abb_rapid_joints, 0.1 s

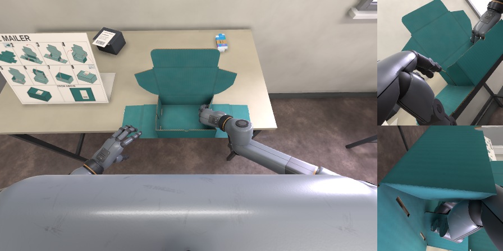R joints 2 45 -55 100 -42 -10 17, 474 -85 830, 76 -3 -65, 11 99 8, 0, tips 17 36 123, 24 51 125, 6 50 123, -13 49 119. L joints -51 41 -17 117 -16 23 29, 307 223 872, 52 -32 -79, -67 43 -61, 96, tips 17 13 122, 29 -106 124, 6 -107 125, -18 -107 121. Torso joints 753. Base. Head 0 65. Camera 108 -1 1485, 42 0 -91, 0 -100 0
T_ROB_R: MoveAbsJ [2.2,45.5,-55.1,100.4,-42.3,-9.8,17.3], vmax, fine, tool0;
T_ROB_R: g_MoveTo 0.0;
T_ROB_R: Set_thumb [16.6,36.0,123.3];
T_ROB_R: Set_index [23.8,50.7,125.0];
T_ROB_R: Set_middle [5.6,49.6,122.8];
T_ROB_R: Set_ring [-12.7,48.6,119.3];
T_ROB_L: MoveAbsJ [-51.4,40.9,-17.3,116.7,-16.1,23.4,28.9], vmax, fine, tool0;
T_ROB_L: g_MoveTo 96.0;
T_ROB_L: Set_thumb [17.2,12.7,121.9];
T_ROB_L: Set_index [29.0,-105.7,123.6];
T_ROB_L: Set_middle [5.6,-106.9,124.8];
T_ROB_L: Set_ring [-18.0,-107.1,121.3];
Set_torso [753.0];
Set_base [0.0,0.0,0.0];
Set_head [0.0,65.4];

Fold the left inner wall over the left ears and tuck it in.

T_ROB_R: MoveAbsJ [-0.2,42.2,-52.3,98.2,-45.5,-7.8,16.0], vmax, fine, tool0;
T_ROB_R: Set_thumb [20.6,63.7,111.4];
T_ROB_R: Set_index [22.7,32.3,116.7];
T_ROB_R: Set_middle [5.6,45.4,120.3];
T_ROB_R: Set_ring [-13.0,47.4,118.7];
T_ROB_L: MoveAbsJ [-48.6,38.0,-16.6,105.8,-13.3,33.4,25.6], vmax, fine, tool0;
T_ROB_L: Set_thumb [17.4,12.5,122.5];
T_ROB_L: Set_index [28.6,-105.9,123.7];
T_ROB_L: Set_middle [5.6,-106.7,125.2];
T_ROB_L: Set_ring [-18.4,-106.9,121.5];
